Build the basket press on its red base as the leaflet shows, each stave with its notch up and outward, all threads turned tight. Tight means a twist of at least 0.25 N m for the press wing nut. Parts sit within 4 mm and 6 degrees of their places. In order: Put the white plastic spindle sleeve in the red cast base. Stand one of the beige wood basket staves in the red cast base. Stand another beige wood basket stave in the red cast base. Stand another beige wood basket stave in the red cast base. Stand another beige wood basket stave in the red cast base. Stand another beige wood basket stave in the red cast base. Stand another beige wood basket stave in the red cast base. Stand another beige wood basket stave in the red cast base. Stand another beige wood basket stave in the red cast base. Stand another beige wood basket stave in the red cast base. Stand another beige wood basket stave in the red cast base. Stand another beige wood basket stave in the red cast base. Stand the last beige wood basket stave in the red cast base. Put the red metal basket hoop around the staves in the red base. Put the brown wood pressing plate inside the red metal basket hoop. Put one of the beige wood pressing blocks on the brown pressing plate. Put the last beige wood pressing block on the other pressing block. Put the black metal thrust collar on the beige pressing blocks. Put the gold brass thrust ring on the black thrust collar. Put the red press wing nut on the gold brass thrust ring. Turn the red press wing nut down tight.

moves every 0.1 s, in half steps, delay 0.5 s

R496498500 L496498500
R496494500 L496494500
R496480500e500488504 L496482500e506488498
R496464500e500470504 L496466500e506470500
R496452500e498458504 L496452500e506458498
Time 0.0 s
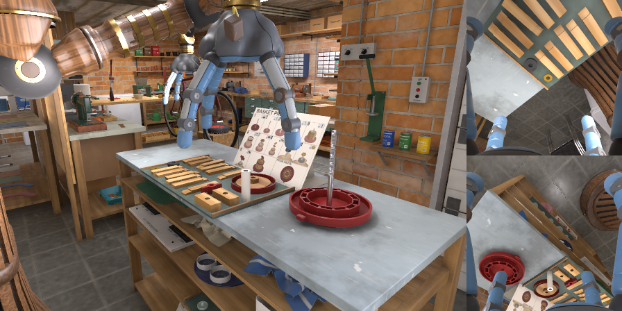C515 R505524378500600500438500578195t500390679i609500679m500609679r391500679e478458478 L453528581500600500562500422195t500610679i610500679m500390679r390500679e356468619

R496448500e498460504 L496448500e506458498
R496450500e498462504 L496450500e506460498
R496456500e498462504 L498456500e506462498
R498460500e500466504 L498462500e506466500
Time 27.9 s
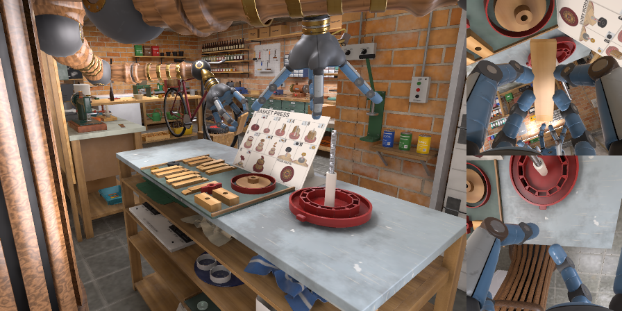C515 R549524448510596528497528404028t500476679i643500660m500524679r354500657e565477329 L507547539557568453540527588040t500531677i529496676m503471676r472503677e362499573

R466494586522450502500 L512490426474474502500
R458496604526444504500 L510492444474480504500
R456494612530442506500 L504494472484490502500
R460494604532448504500 L500498492
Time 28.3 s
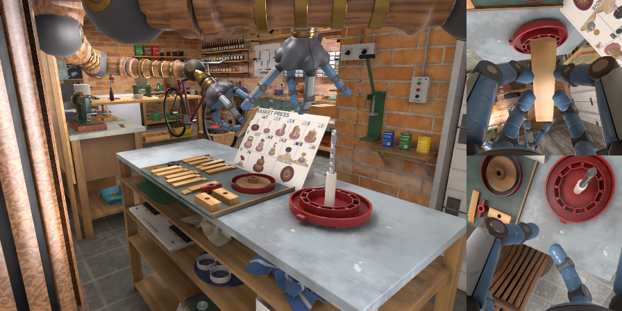C515 R542523467499592538531537412028t500476679i643500660m500524679r354500657e569482341 L511544519568562460513543589040t500531677i529496676m503471676r472503677e362492575

R468496578530462498500
R476496548522476494500 Lt501490496
R488496520512490496500
R496498502
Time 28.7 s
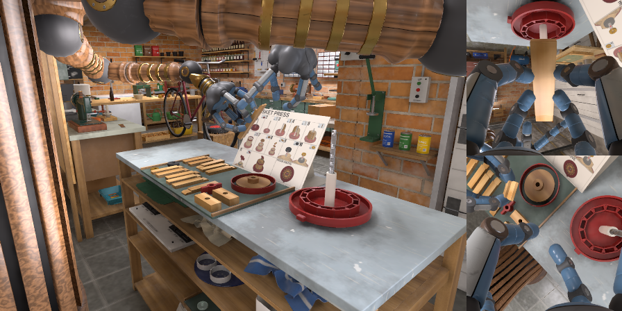C515 R533521490477583550562552442028t500476679i643500660m500524679r354500657e572492356 L513543510572557460501556583040t500531677i529496676m503471676r472503677e365499574

hold
hold
hold
hold
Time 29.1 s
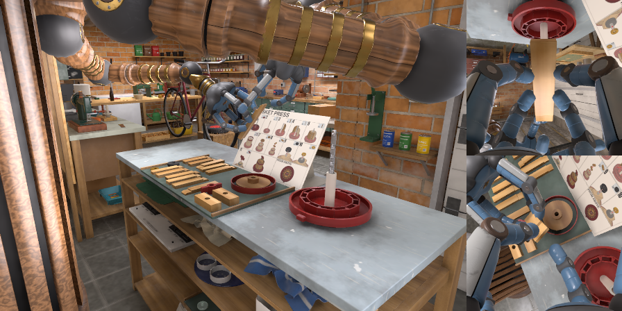C515 R528521500470578555571557459028t500476679i643500660m500524679r354500657e571499364 L513543510572557460502556583040t500531677i529496676m503471676r472503677e364500574

R500498496 Lt501491495
hold
R500500496
Lt501490495
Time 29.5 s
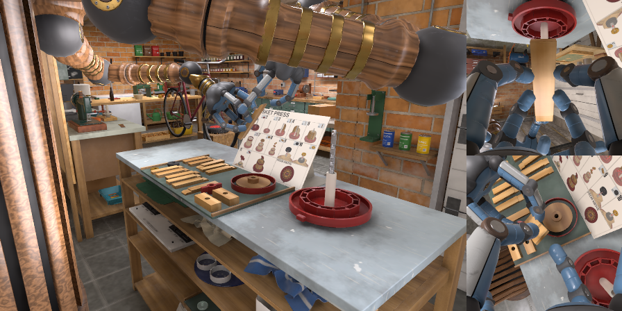C515 R529521500470577556571557459028t500476679i643500660m500524679r354500657e571500364 L513543510572557460502556583040t500531677i529496676m503471676r472503677e364500574

hold
Lt501490495
R492504502502500500500 Lt501490495
R486512506504500498500 Lt501490495
R476528510504500498500 Lt501490495
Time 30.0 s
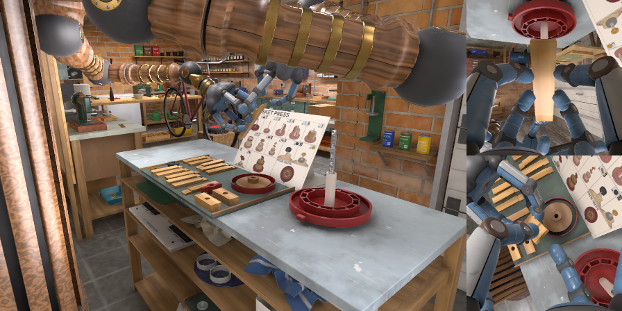C515 R529521500471577556571557459028t500476679i643500660m500524679r354500657e571500364 L513543510572557460502556583040t500531677i529496676m503471676r472503677e364500574

R470542514t500501500i503500497m500498500e490542518 Lt501490495
R472542514502500500500m500498499e490540516 Lt501490495
R478534510t500504498i501500499m500493497r503500503e494524512 Lt501490495
R486518504t500503500i504500497m500497500r501500500e498512506 Lt501490495
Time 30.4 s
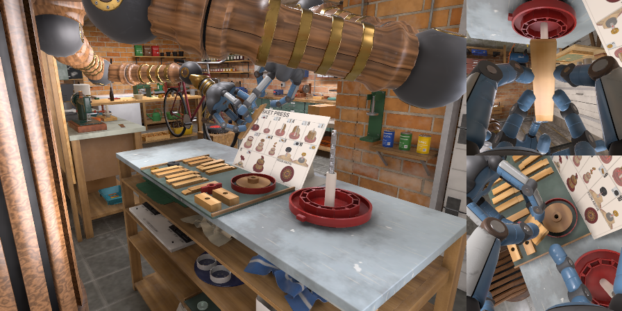C515 R527523501471577558571557460028t500476679i643500660m500524679r354500657e571501364 L513543510572557460502556583040t500531677i529496676m503471676r472503677e364500574

Rt500504501m500497501 Lt501490495
Rm500498501 Lt501490495m487511494
Rt500504500m500496500r497500497 Lt501490495
Rt500506500m500495500 Lt501490495
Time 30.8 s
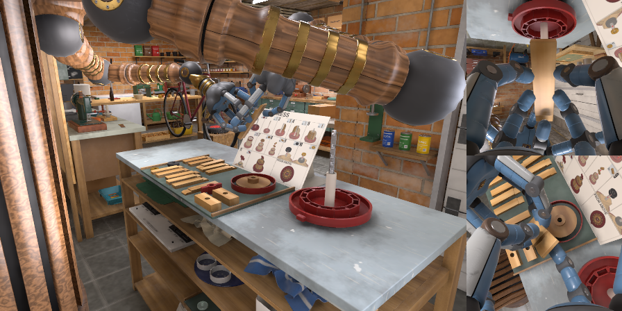C515 R522532504471576558571558460022t500479678i642500661m500520677r354500658e569508367 L513543510572557460502556583040t500531677i529496676m503471676r472503677e364500574

Rm500496500 Lt501490495
R498500498t500505500m500495500 Lt501490495m487511495
R498500498t500504497i499500501m500494496r496500497 Lt501490495
Rt500508494i494500505m500487492r500500499 Lt501490495
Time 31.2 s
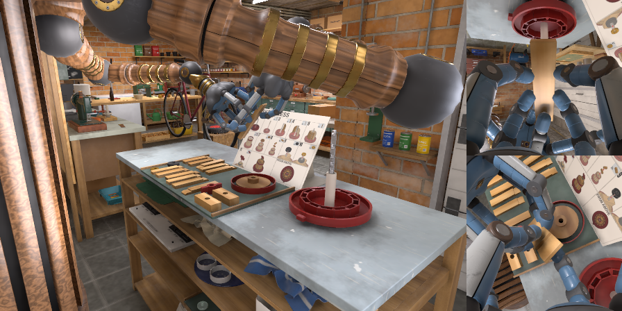C515 R521532504471576558571558460016t500482679i646500658m500518679r359500662e569509367 L513543510572557460502556583040t500531677i529496676m503471676r472503677e364500574

Rt500511492i493500506m500483489r505500504 Lt501492496i490511495m490509495r510490495
Rt500512493i492500506r508500506 Lt501497498i496504498m496504498r504496498
Rt500512493i492500506m500483490r508500506 Lt500501500i501500500m500499500r499500500
Ri492500506r508500506 Lt500501500r499500500
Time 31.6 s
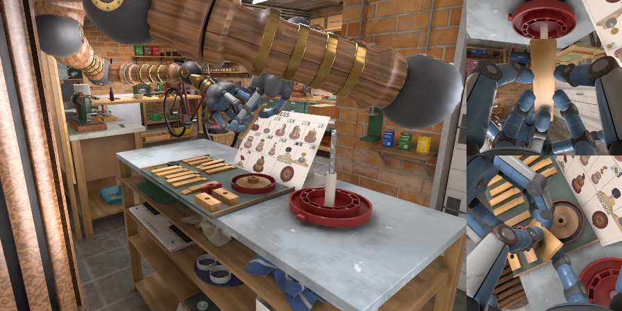C515 R522532504471576558571558460010t500486680i646500658m500515680r358500661e569509367 L513543510572557460502556583040t500531677i529496676m503471676r472503677e364500574

Ri492500505m500483489r508500505 Lt500502500i502501500m499498500r498499500
Ri492500505r508500505 Lt500502500i502502500m499498500r498499500
Ri492500505r508500505 Lt500505500i505502500m498495500r494499500
Ri492500505m500483490r508500505 Lt500510501i511504501m497489501r488497501
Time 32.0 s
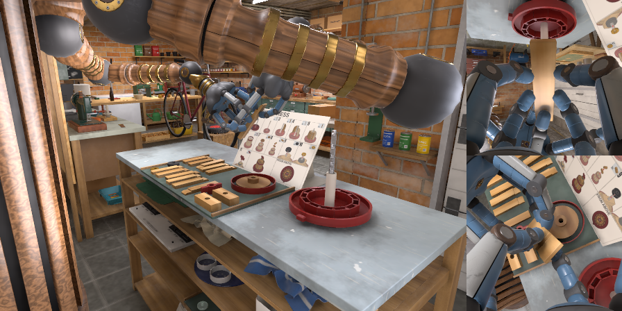C515 R521532504471576558571558460008t500486678i637500665m500514678r364500666e569509367 L513543510572557460502556583041t500531677i529495676m504471676r471504677e364500574

Ri491500505r507500504 Lt500510502i511504502m497490502r489497502
Lt500505502i508503502
Ri495500502 Lt500501501m498497501
Ri496500502r502500501
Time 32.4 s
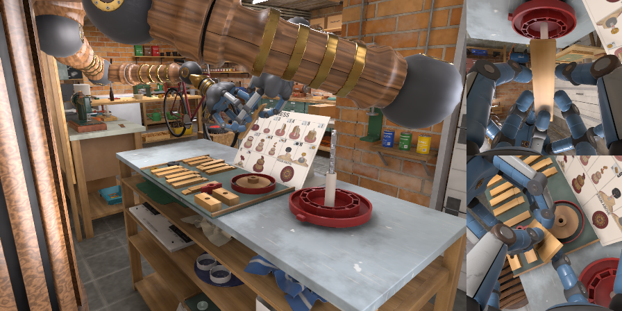C515 R521532504471576558571558460008t500486678i628500671m500514678r373500672e569509367 L513543510572557460502556583047t500534677i532496677m504468677r469503677e364500574

R502498498500502500500 L496496498t500498500i499500500m499500500r501499500
R532498492490514510500 L472490512506504500500t500495500i496500500m500504500r504499500
R570498484478528524500 L442484532512508498500
R590494484470540534500 L422504546526518496500t500499500i500501500m500500501r501500500
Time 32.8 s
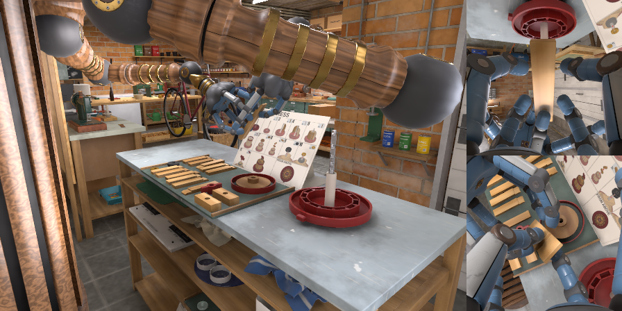C515 R521532504471576558571558460008t500486678i619500676m500514678r380500676e569509367 L513543510572557460502556583065t500543679i542500679m500458678r458501679e364500574

R592494488462550538500 L416534552540530496500t500496498i494500498m500506498r506500498
R594492494458554536500 L412552556546536496500t500499500i499500500m500501500r501500500
R596492496456556534500 L410558558548540496500t500495499i493500498m500507498r507500498
R596492494456558532500 L408558560548542496500t500492497i489500496m500511496r511500496
R598492492454560530500 L406556562546544496500t500501501i501500501m500499501r498500501
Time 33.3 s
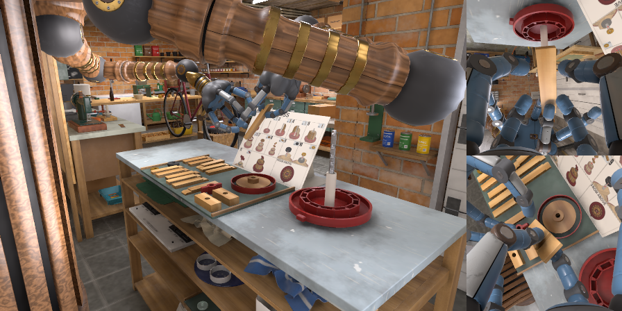C515 R532532502470579554557560444008t500486678i617500677m500514678r381500676e570506366 L505541515571559461506550586057t500538679i539500679m500461678r461500679e353494572

R600492490452564528500 L402556562546546498500r495500502
R600492490452566524500 L402558560546550500500
R596496486450568522500 L412560550548552504500
R586506474448568518500 L438562528548554508500t500501500
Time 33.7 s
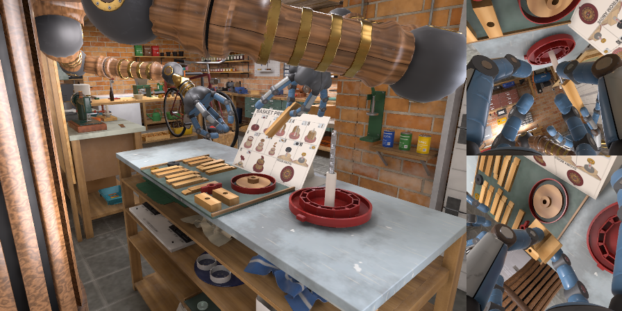C515 R553531501466585541510546412008t500486678i616500677m500514678r381500676e573495371 L485553528563569465533517593051t500535678i535500677m500465678r465500677e336489566

R572516462448568514500 L466562502546556514500
R558524450448568510500 L500564470544558522500e600478558
R542530440450564508500 L526560446544556526500e630522562
R528536436456558504500 L542552432538552528500e646570552
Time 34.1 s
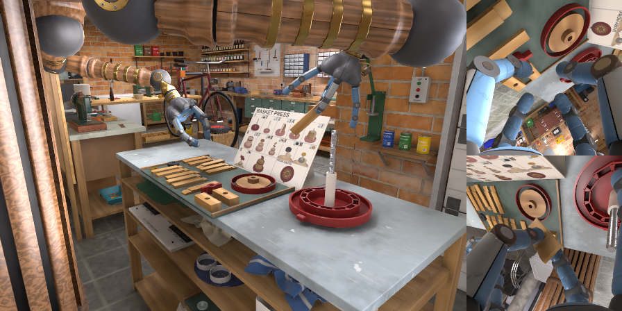C515 R575530498463589526458509410008t500486678i616500677m500514678r381500676e574482381 L464566542553579470564485575054t500537679i537500679m500463679r463500678e324486560

R514536436460552502500 L550544426532548530500e664590540
R508538430460554500500 L550538426528544530500e676576530
R508546420454560498500 L544532434522538526500e674538520
R508552414448566496500 L534522450516528520500e642508512
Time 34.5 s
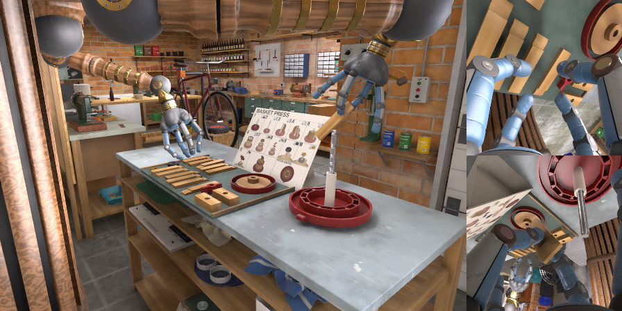C515 R590534489461592510420472448008t500486678i616500677m500514678r381500676e574475387 L458581541532593481591475534055t500537679i538500679m500463679r463500679e340484569

R504554420446568492500 L516508472508514512500e578502504
R496556440446566488500
R484560478448564486500e496522546 L496500498
R476560510454556486500 L496500500500500498500
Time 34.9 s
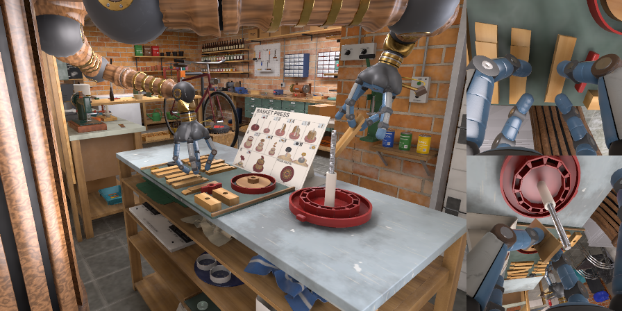C515 R594543474461592497408461498008t500486678i616500677m500514678r381500676e574474381 L467591527508600495600492495055t500538679i538500679m500463679r462500679e374499575

R476550524466542486500
R482532520478526490500
R490514508490512494500
hold
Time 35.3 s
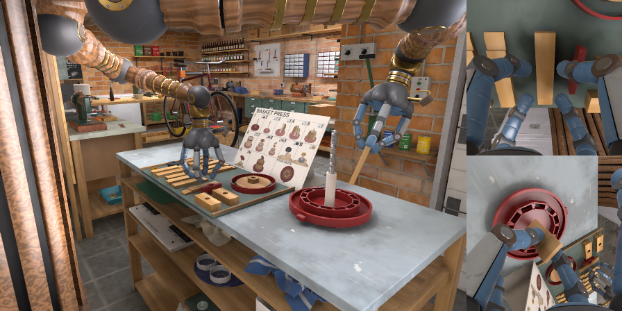C515 R594556459461590480421478557008t500486678i616500677m500514678r381500676e574475382 L470593522500600500599500485055t500538679i538500679m500463679r462500679e384499576

R498496498
R498496498502498500500
R498498500
hold
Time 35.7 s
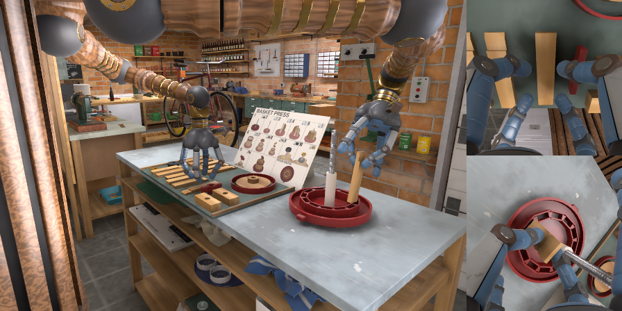C515 R590566463461587471440500580008t500486678i616500677m500514678r381500676e573478391 L470593523500600500599500485055t500538679i538500679m500463679r462500679e383499576

hold
R498506500498500500500 L498516500
R496512502498498500500 L498534500
R496512502498498500500 L498538500
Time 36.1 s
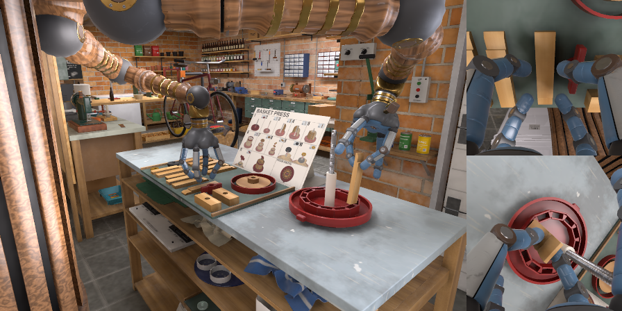C515 R590565462462588471440500580008t500486678i616500677m500514678r381500676e573478391 L470593523500600500599500485055t500538679i538500679m500463679r462500679e383499576

R500510500 L498532502500500500500
R502506500 L496524502
R502502502 L496516498i497500500m500503500r502500500
R496502498504500494500 L498508498i492500500m500508500r500501500
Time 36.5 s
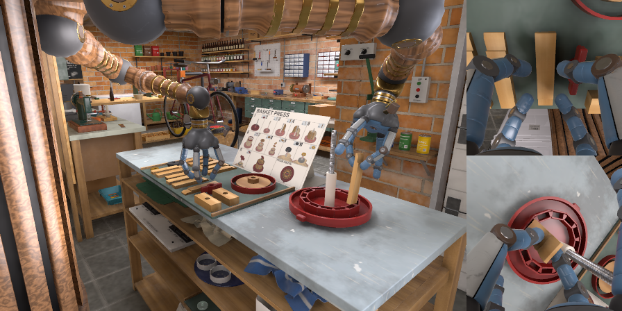C515 R590567463462587470440501580008t500486678i616500677m500514678r381500676e573479392 L470596523500600500599500485055t500538679i538500679m500463679r462500679e384501575

R488502490508500488500 Li488500500m500512500
R482504484512500486500 Lt500498499i498500499m500502499r503501499
R480508482512500486500 Lt500492497i494500496m500506496r511500496
R484512486510500490500 Lt500487495i489500493m499511493r519499493
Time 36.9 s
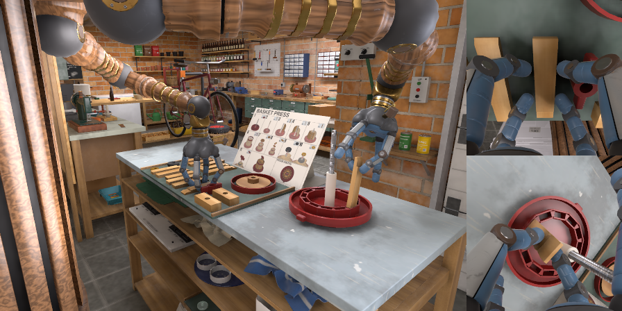C515 R591569463462587469439501579008t500486678i616500677m500514678r381500676e572480394 L470603523500600500599500485055t500538679i538500679m500463679r462499679e384504575

R490514492 Lt500487495i485501492m499515492r519499492
R494514498502500498500 Li486503493m497515493r515498494
R496514500 Li486506493r511495495
Li488508494m494512494r509493496
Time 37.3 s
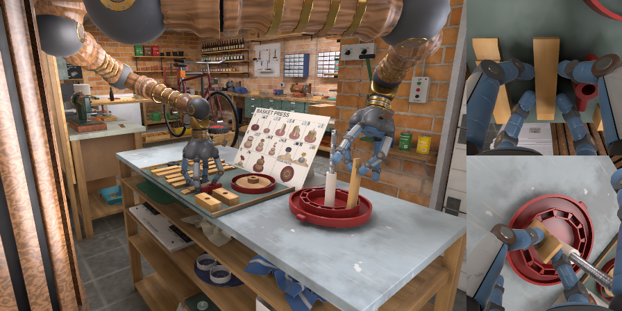C515 R589570462470592475439502579008t500486678i616500677m500514678r381500676e574477383 L470603523500600500599500485048t500537679i531500679m501469679r463500679e384504575

Lr509492496
Li488509495r510491496
Lr510490496
R498500498t500509495i499500500m500487493 L498492498i488510494r510489495
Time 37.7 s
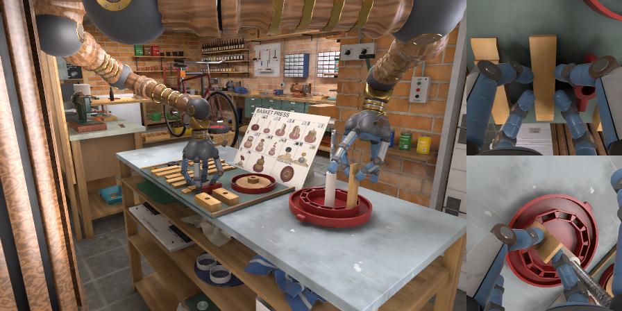C515 R587574461473594478439501579008t500486678i616500677m500514678r381500676e574478381 L470604523500600500599500485039t500531677i528495676m504472676r471504676e384504574

Rt500503499m500496498 L498462498498496498500
Rt500499500i501500500m500501500 L500428500496488494500i488511495m492512495r510488495
Rt500499500i501500500m500501500 L504408498486464480500
R498494498t500498500m500502500 L506402496472440468500t501492496i488512494r510487495
R496468498t500498500m500502500 L506396498450428472500e360548462
